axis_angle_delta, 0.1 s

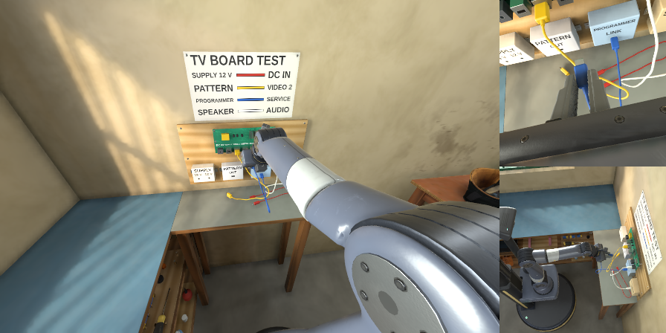R 555 54 1033, 71 7 -70, 9 -100 -1, 16. Base. Head -8 32. Camera 29 141 1358, 84 -12 -53, -14 -99 0

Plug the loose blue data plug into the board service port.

position: 3.1 -3.4 0.4; rotation: -0.01 0.00 -1.00 3.5; gripper: 0.0
base: 0.0 0.0 0.0
